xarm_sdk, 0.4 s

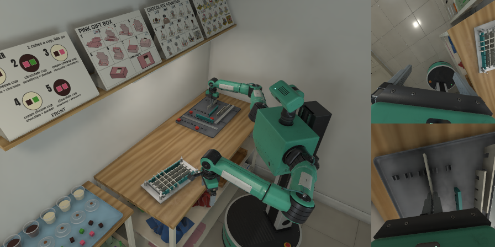R 151 -894 33, 0 0 -100, -66 75 0, 3. L 587 273 320, 0 0 -100, 0 -100 0, 110. Base. Camera 917 1061 1329, -21 -78 -59, -97 25 2
right.set_servo_cartesian([151.3, -894.3, 32.7, -180.0, -0.2, -138.8])
right.set_gripper_position(24)
left.set_servo_cartesian([587.2, 273.1, 319.8, -180.0, 0.2, 0.0])
left.set_gripper_position(850)
base.move(0.0, 0.0, 0.0)

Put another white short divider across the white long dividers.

right.set_servo_cartesian([161.6, -879.8, 86.6, -180.0, -0.1, -137.3])
right.set_gripper_position(0)
left.set_servo_cartesian([587.2, 272.9, 319.9, -180.0, 0.1, 0.0])
base.move(0.0, -0.1, 0.0)
